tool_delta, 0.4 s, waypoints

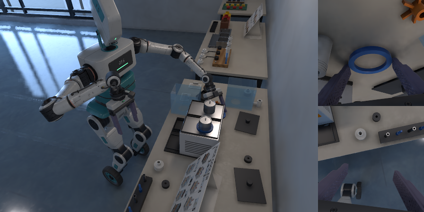R -203 773 803, 11 99 -10, -63 0 -77, 100. L 358 1071 1193, 30 79 -54, 88 0 48, 92. Base. Camera 1809, -4 63 77, 100 6 0

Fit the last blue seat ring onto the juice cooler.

L494500493500500500488 B500500500
